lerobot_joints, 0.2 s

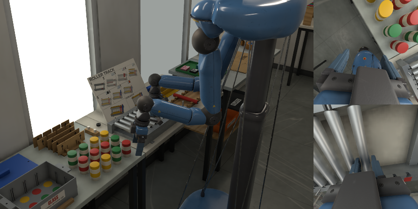R joints -25 9 86 0 -95 32, 453 -39 57, 0 0 -100, -11 -99 0, 33. L joints 40 -15 127 0 -103 -1, 302 402 148, 13 11 -99, 64 -77 0, 94. Torso joints 777. Base. Camera -411 1544 1081, 42 -78 -47, -88 -48 2
{"right_j1.pos": -25.4, "right_j2.pos": 9.0, "right_j3.pos": 86.2, "right_j4.pos": -0.2, "right_j5.pos": -95.4, "right_j6.pos": 31.9, "right_grip.pos": 35, "left_j1.pos": 40.1, "left_j2.pos": -14.7, "left_j3.pos": 127.2, "left_j4.pos": 0.1, "left_j5.pos": -102.7, "left_j6.pos": -0.5, "left_grip.pos": 100, "t1.pos": 777.2, "forward.pos": 0.0, "left.pos": 0.0, "turn_left.pos": 0.0}

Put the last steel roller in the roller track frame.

{"right_j1.pos": -23.8, "right_j2.pos": 7.9, "right_j3.pos": 92.6, "right_j4.pos": -0.1, "right_j5.pos": -100.6, "right_j6.pos": 30.2, "right_grip.pos": 35, "left_j1.pos": 40.1, "left_j2.pos": -14.8, "left_j3.pos": 127.2, "left_j4.pos": 0.1, "left_j5.pos": -102.7, "left_j6.pos": -0.5, "left_grip.pos": 100, "t1.pos": 777.1, "forward.pos": 0.0, "left.pos": -0.1, "turn_left.pos": 0.0}
